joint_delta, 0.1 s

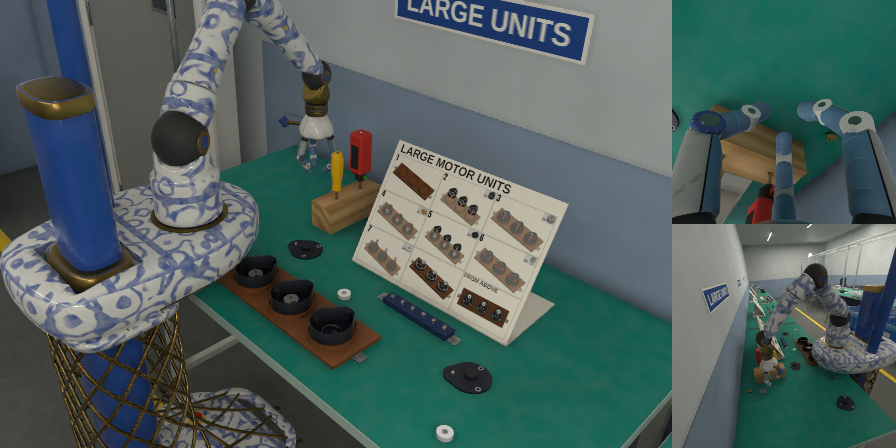R joints -27 41 -19 103 19 41 -1, 512 103 102, -2 0 -100, 100 -2 -2, 32, tips 0 -24 146, 21 12 146, -21 12 147. Torso joints 588. Base. Camera -548 -1073 871, 60 62 -51, 72 -69 1

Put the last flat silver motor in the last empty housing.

R541573517420511499480499t500500500i500500500m500500500 B500500500
